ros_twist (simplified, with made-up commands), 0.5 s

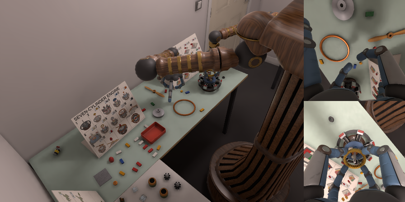R 537 -8 946, 0 1 -100, -17 99 1, 68, tips 0 -43 178, 45 0 178, 0 45 178, -43 0 178. L 572 309 928, 0 0 -100, 69 72 0, 25, tips 0 23 163, 146 0 158, 0 -23 163, -146 0 157. Base. Camera -408 981 1965, 64 -32 -70, -52 -85 -9

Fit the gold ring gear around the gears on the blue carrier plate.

right_twist: {linear: {x: 0.000, y: 0.000, z: -0.069}, angular: {x: 0.00, y: 0.00, z: 0.00}}
right_gripper: {position: 0.053}
right_thumb: {thumb_x: 0.000, thumb_y: 0.000, thumb_z: 0.000}
right_index: {index_x: 0.000, index_y: 0.000, index_z: 0.000}
right_middle: {middle_x: 0.000, middle_y: 0.000, middle_z: 0.000}
right_ring: {ring_x: 0.000, ring_y: 0.000, ring_z: 0.000}
left_twist: {linear: {x: 0.000, y: 0.000, z: 0.000}, angular: {x: 0.00, y: 0.00, z: 0.00}}
left_gripper: {position: 0.025}
left_thumb: {thumb_x: 0.000, thumb_y: 0.000, thumb_z: 0.000}
left_index: {index_x: 0.000, index_y: 0.000, index_z: 0.000}
left_middle: {middle_x: 0.000, middle_y: 0.000, middle_z: 0.000}
left_ring: {ring_x: 0.000, ring_y: 0.000, ring_z: 0.000}
cmd_vel: {linear: {x: 0.000, y: 0.000}, angular: {z: 0.000}}
